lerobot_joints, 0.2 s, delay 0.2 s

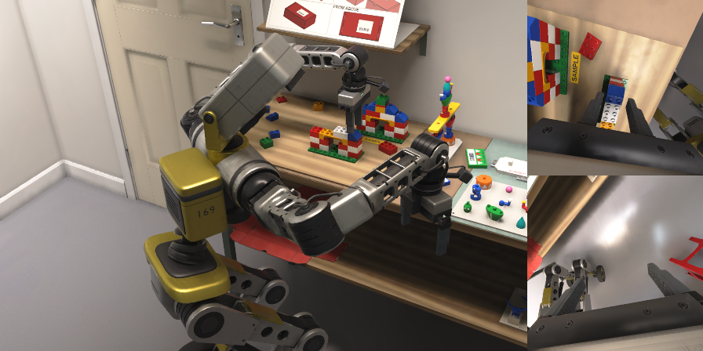R joints 25 118 -10 108 120 -98 12, 291 -447 159, 0 0 -100, 0 -100 0, 110. L joints 109 25 -92 85 -73 98 1, 470 93 117, 0 0 -100, -86 -50 0, 41. Torso joints 215. Base. Camera -455 -1324 1074, 34 76 -55, 89 -45 -8
{"right_j1.pos": 25.3, "right_j2.pos": 117.8, "right_j3.pos": -10.3, "right_j4.pos": 108.3, "right_j5.pos": 119.5, "right_j6.pos": -97.6, "right_j7.pos": 11.5, "right_grip.pos": 100, "left_j1.pos": 109.3, "left_j2.pos": 25.2, "left_j3.pos": -91.8, "left_j4.pos": 84.6, "left_j5.pos": -73.2, "left_j6.pos": 97.9, "left_j7.pos": 0.6, "left_grip.pos": 37, "t1.pos": 214.9, "forward.pos": 0.0, "left.pos": 0.0, "turn_left.pos": 0.0}

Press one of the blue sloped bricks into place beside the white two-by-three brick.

{"right_j1.pos": 25.4, "right_j2.pos": 117.8, "right_j3.pos": -10.3, "right_j4.pos": 108.3, "right_j5.pos": 119.5, "right_j6.pos": -97.6, "right_j7.pos": 11.5, "right_grip.pos": 100, "left_j1.pos": 109.3, "left_j2.pos": 25.4, "left_j3.pos": -91.7, "left_j4.pos": 84.9, "left_j5.pos": -73.2, "left_j6.pos": 97.9, "left_j7.pos": 0.7, "left_grip.pos": 1, "t1.pos": 214.9, "forward.pos": 0.0, "left.pos": 0.0, "turn_left.pos": 0.0}
